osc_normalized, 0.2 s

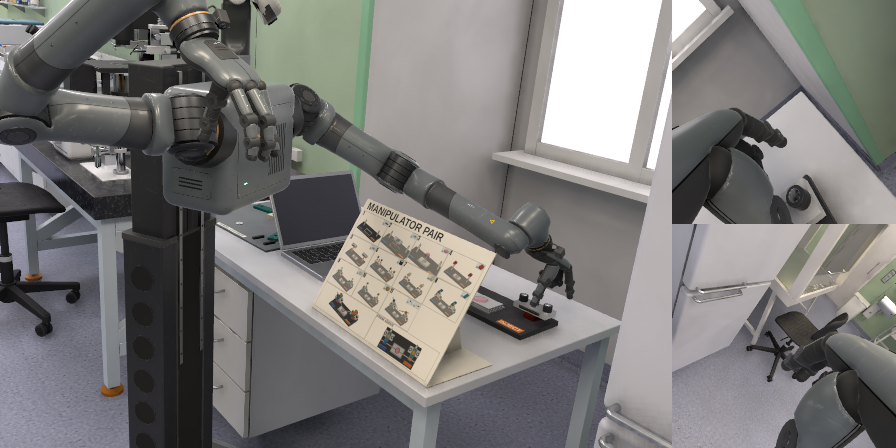R 338 -447 531, 0 0 -100, 98 -19 0, 96, tips 17 -13 122, 29 106 123, 6 107 125, -18 107 121. L 719 359 89, 0 0 -100, -51 -86 0, 70, tips 17 12 122, 29 -105 124, 6 -44 77, -13 -40 67. Base. Camera 823 -1218 715, -37 87 -31, 91 41 7

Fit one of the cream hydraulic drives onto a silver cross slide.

[0.000, 0.000, 0.000, 0.000, 0.000, 0.000, -1.00, 0.000, 0.000, 0.000, 0.000, 0.000, 0.000, 0.000, 0.000, 0.000, 0.000, 0.000, 0.000, 0.000, 0.000, 0.000, 0.000, 0.000, 0.000, -0.47, 0.000, 0.000, 0.000, 0.000, 0.000, 0.000, 0.000, -0.003, -0.008, 0.000, 0.000, 0.000, 0.000, 0.000, 0.000]
